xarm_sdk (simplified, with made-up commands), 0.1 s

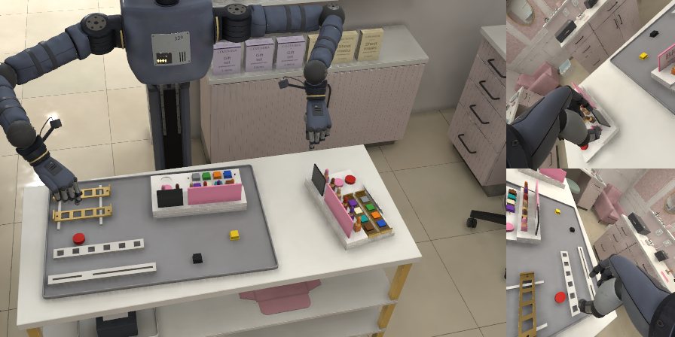R 571 -356 205, 0 0 -100, 68 73 0, 32, tips 15 14 124, 15 79 125, 6 44 74, -10 41 66, -22 39 59. L 460 390 198, 1 0 -100, -100 10 -1, 21, tips 15 -22 124, 15 -72 125, 6 -44 74, -10 -40 66, -21 -39 60. Base. Camera 1764 -155 1468, -68 19 -71, 22 97 5
right.set_servo_cartesian([571.5, -355.6, 205.4, -180.0, 0.2, 136.9])
right.set_gripper_position(283)
right.move_thumb(15.0, 14.4, 124.1)
right.move_index(14.8, 78.9, 125.3)
right.move_middle(6.0, 43.8, 74.2)
right.move_ring(-10.0, 40.5, 65.9)
right.move_little(-21.6, 38.9, 59.5)
left.set_servo_cartesian([459.9, 389.8, 197.6, -179.7, 0.0, -95.7])
left.set_gripper_position(183)
left.move_thumb(14.7, -22.0, 124.2)
left.move_index(15.0, -71.8, 125.4)
left.move_middle(6.2, -43.5, 73.7)
left.move_ring(-9.8, -40.4, 66.0)
left.move_little(-21.0, -38.8, 59.8)
base.move(0.0, 0.0, 0.0)

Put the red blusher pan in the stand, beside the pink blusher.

right.set_servo_cartesian([571.5, -355.5, 162.5, -180.3, -0.1, 136.9])
right.set_gripper_position(286)
right.move_thumb(15.1, 14.5, 124.1)
right.move_index(14.8, 78.2, 125.3)
right.move_middle(6.0, 43.9, 74.3)
right.move_ring(-10.0, 40.6, 65.4)
right.move_little(-21.2, 39.4, 59.1)
left.set_servo_cartesian([460.1, 389.8, 197.5, -179.7, 0.0, -95.7])
left.set_gripper_position(186)
left.move_thumb(14.9, -22.3, 124.2)
left.move_index(14.9, -70.7, 125.4)
left.move_middle(6.1, -43.7, 74.0)
left.move_ring(-9.9, -40.1, 65.3)
left.move_little(-20.7, -38.8, 59.8)
